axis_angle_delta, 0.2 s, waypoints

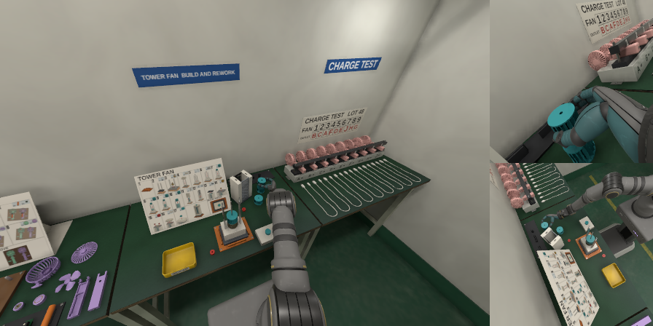R 669 -239 72, 83 48 -28, 50 -87 0, 45, tips 13 10 104, 20 67 105, 6 67 105. Base. Camera 21 127 776, 75 -29 -60, -36 -93 0

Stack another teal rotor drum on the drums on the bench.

position: 0.0 0.0 -0.2; rotation: -0.60 0.46 -0.65 0.1; gripper: 3.1; thumb: 0.1 1.2 -0.1; index: -0.1 -0.5 0.0; middle: 0.0 -0.6 -0.1
base: 0.0 0.0 0.0
